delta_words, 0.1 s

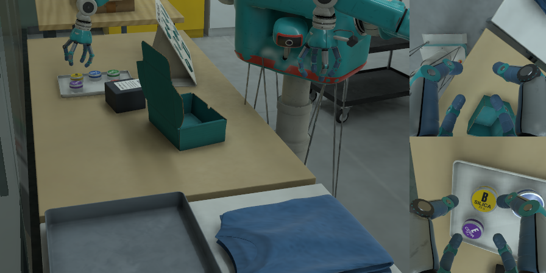R -468 739 2081, -22 97 -12, 93 17 -31, 68, tips 0 -41 123, 41 0 123, 0 41 123, -41 0 123. L 319 538 1466, 0 100 -2, 9 -1 -100, 56, tips 0 35 123, 35 0 123, 0 -35 123, -35 0 123. Base. Camera 1629, 1 45 89, 100 -2 0

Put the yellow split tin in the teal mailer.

R left 2 down 2 away 2 tipaway 0 open 1t500500500i500500500m500500500r500500500 L right 1 close 1t500501501i500500500m500499500r501500500 B500500500
